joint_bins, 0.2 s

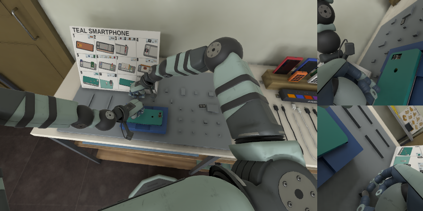R joints 104 15 34 77 0 -18 -75, 574 -51 19, 1 1 -100, 40 91 2, 3, tips 15 27 90, 16 49 92, 6 37 59, -8 34 52. L joints 115 14 35 119 -9 29 -64, 444 -44 75, 16 -23 -96, -55 78 -29, 0, tips 18 -37 67, 15 -40 104, 5 -37 62, -8 -34 56. Torso joints 760. Base. Head -18 57. Camera 122 -22 629, 51 -16 -84, -31 -95 0

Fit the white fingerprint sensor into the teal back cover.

128 128 128 128 128 128 128 1 128 128 128 128 128 128 128 128 127 128 128 127 128 128 128 128 128 128 128 0 128 128 128 128 128 128 128 128 128 128 128 128 128 128 128 128 128 128
